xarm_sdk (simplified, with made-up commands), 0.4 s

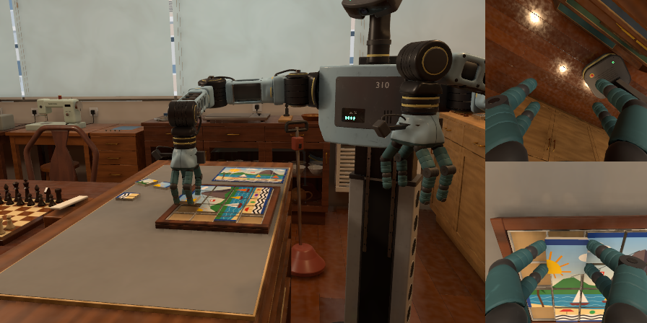R 463 -375 62, 0 0 -100, -92 -39 0, 50, tips 19 -33 131, 19 34 131, -19 33 131, -19 -33 131. L 508 198 180, 0 0 -100, -59 -81 0, 75, tips 19 46 130, 19 -46 131, -19 -46 131, -19 46 131. Base. Camera 1269 332 397, -82 -53 -22, -54 84 -2
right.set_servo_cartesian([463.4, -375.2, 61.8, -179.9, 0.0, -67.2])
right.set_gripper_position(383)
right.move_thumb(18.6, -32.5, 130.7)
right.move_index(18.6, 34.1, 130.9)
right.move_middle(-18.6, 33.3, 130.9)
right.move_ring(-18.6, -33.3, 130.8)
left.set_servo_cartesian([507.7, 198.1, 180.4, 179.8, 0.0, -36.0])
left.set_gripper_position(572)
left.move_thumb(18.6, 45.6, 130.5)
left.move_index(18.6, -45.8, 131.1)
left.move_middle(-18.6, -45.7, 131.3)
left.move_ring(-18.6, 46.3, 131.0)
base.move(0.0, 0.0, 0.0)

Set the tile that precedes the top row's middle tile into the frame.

right.set_servo_cartesian([464.5, -375.8, 50.5, -180.0, 0.1, -66.0])
right.set_gripper_position(270)
right.move_thumb(18.6, -19.9, 128.7)
right.move_index(18.6, 13.8, 127.1)
right.move_middle(-18.6, 13.1, 126.9)
right.move_ring(-18.6, -13.5, 126.9)
left.set_servo_cartesian([507.5, 198.2, 180.4, 179.8, 0.0, -36.0])
left.set_gripper_position(574)
left.move_thumb(18.6, 45.8, 130.5)
left.move_index(18.6, -46.2, 131.0)
left.move_middle(-18.6, -45.7, 131.2)
left.move_ring(-18.6, 46.5, 131.1)
base.move(0.0, -0.1, 0.0)
